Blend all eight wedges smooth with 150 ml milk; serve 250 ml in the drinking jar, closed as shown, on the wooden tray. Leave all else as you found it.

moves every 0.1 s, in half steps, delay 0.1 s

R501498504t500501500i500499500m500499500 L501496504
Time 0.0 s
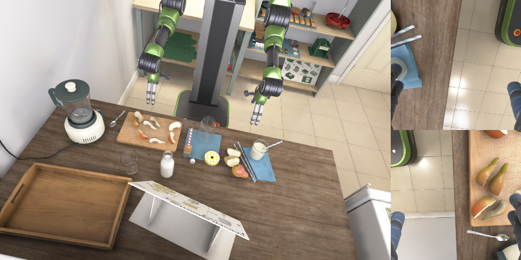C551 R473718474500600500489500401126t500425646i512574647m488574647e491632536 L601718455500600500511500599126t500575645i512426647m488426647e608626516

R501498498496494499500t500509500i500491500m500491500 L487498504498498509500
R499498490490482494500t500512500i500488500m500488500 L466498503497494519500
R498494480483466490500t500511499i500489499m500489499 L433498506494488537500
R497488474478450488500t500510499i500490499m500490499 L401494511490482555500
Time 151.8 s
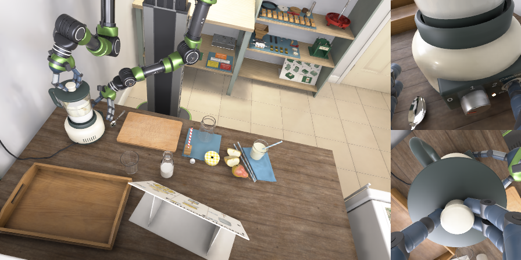C551 R394683434500600500563500578022t500479644i512518645m488520645e414684513 L406743451469550419414522546126t500575645i512426646m488426646e514689525

hold
hold
hold
hold
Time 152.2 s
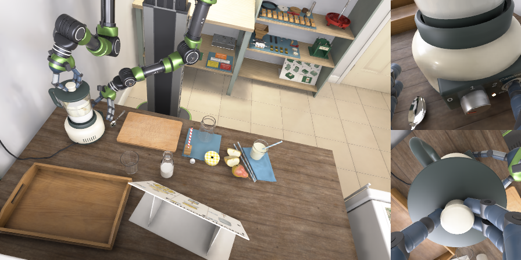C551 R394683434500600500563500578022t500479644i512518645m488520645e414684513 L406743451469550419414522546126t500575645i512426646m488426646e514689525

hold
hold
hold
hold
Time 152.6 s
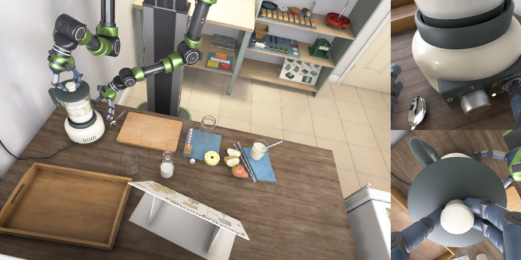C551 R394683434500600500563500578022t500479644i512518645m488520645e414684513 L406743451469550419414522546126t500575645i512426646m488426646e514689525

hold
hold
hold
hold
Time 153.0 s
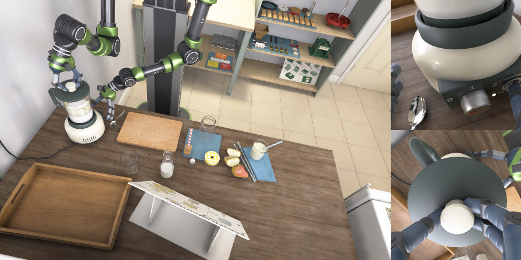C551 R394683434500600500563500578022t500479644i512518645m488520645e414684513 L406743451469550419414522546126t500575645i512426646m488426646e514689525

hold
hold
hold
hold
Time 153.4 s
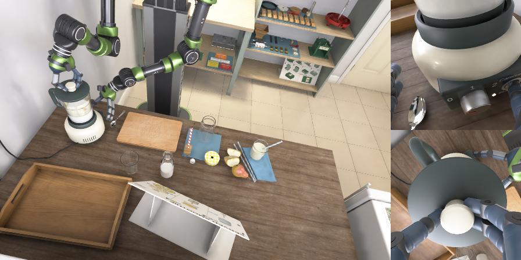C551 R394683434500600500563500578022t500479644i512518645m488520645e414684513 L406743451469550419414522546126t500575645i512426646m488426646e514689525

hold
hold
hold
hold
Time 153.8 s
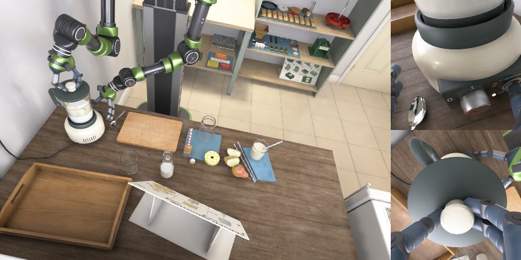C551 R394683434500600500563500578022t500479644i512518645m488520645e414684513 L406743451469550419414522546126t500575645i512426646m488426646e514689525

hold
hold
hold
hold
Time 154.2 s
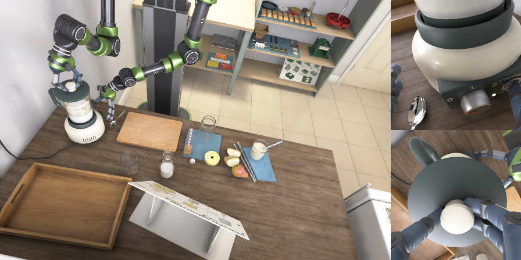C551 R394683434500600500563500578022t500479644i512518645m488520645e414684513 L406743451469550419414522546126t500575645i512426646m488426646e514689525

hold
hold
hold
Lt500495502
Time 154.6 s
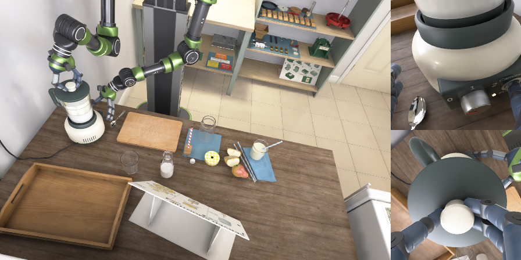C551 R394683434500600500563500578022t500479644i512518645m488520645e414684513 L406743451469550419414522546126t500575645i512426646m488426646e514689525

hold
hold
hold
hold
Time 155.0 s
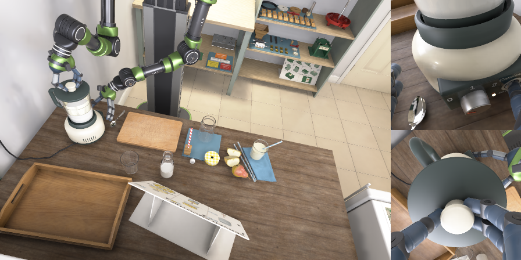C551 R394683434500600500563500578022t500479644i512518645m488520645e414684513 L406743451469550419414522546126t500575646i512426646m488426646e514689525

Rt500530487i500475488m500471486
hold
hold
hold
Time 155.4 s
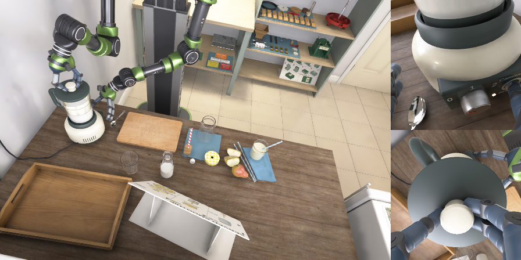C551 R394683434500600500563500578023t500479645i512518645m488520645e414684513 L406743451469550419414522546126t500575646i512426646m488426646e514689525

hold
hold
hold
hold
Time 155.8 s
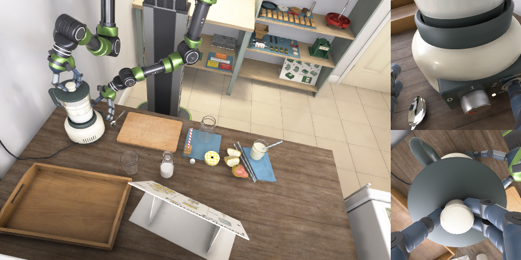C551 R394683434500600500563501578023t500479645i512518645m488520645e414684513 L406743451469550419414522546126t500575646i512426646m488426646e514689525

hold
hold
hold
hold
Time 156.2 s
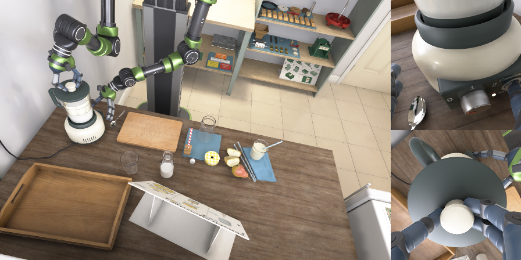C551 R394683434500600500563501578023t500479645i512518645m488520645e414684513 L406743451469550419414522546126t500575646i512426646m488426646e514689525

Lt500496501
hold
hold
Lt500496502
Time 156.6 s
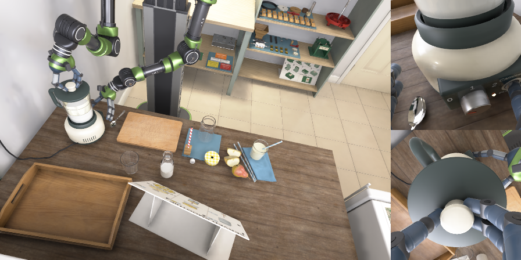C551 R394683434500600500563501578023t500479645i512518645m488520645e414684513 L406743451470550419414522546126t500575645i512426646m488426646e514689525

hold
hold
hold
hold
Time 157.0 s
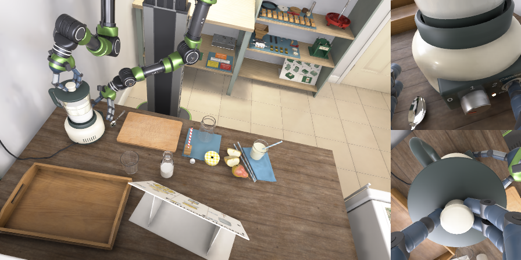C551 R394683434500600500563501578023t500479645i512518645m488520645e414684513 L406743451469550419414522546126t500575645i512426646m488426646e514689525

hold
hold
hold
hold
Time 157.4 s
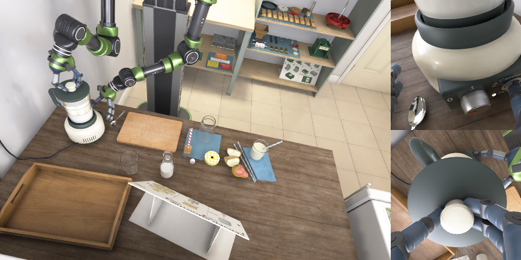C551 R394683434500600500563501578023t500479645i512518645m488520645e414684513 L406743451469550419414522546126t500575645i512426646m488426646e514689525

hold
hold
hold
hold
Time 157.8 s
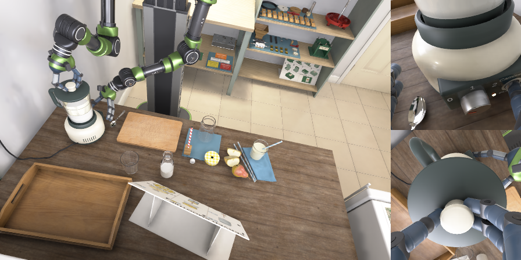C551 R394683434500600500563501578023t500479645i512518645m488520645e414684513 L406743451469550419414522546126t500575645i512426646m488426646e514689525

hold
hold
hold
hold
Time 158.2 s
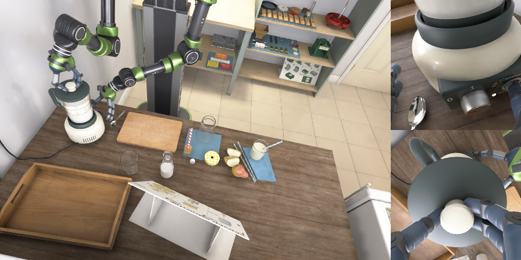C551 R394683434500600500563501578023t500479645i512518645m488520645e414684513 L406743451469550419414522546126t500575645i512426646m488426646e514689525

hold
hold
hold
hold
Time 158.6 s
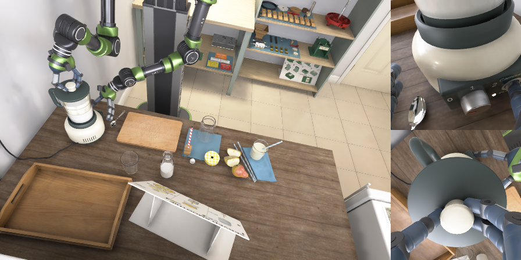C551 R394683434500600500563501578023t500479645i512518645m488520645e414684513 L406743451469550419414522546126t500575645i512426646m488426646e514689525

hold
hold
hold
hold
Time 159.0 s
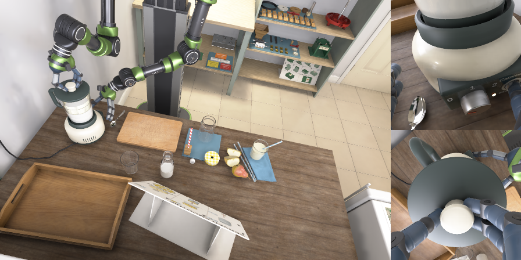C551 R394683434500600500563501578023t500479645i512518645m488520645e414684513 L406743451469550419414522546126t500575645i512426646m488426646e514689525

hold
hold
hold
hold
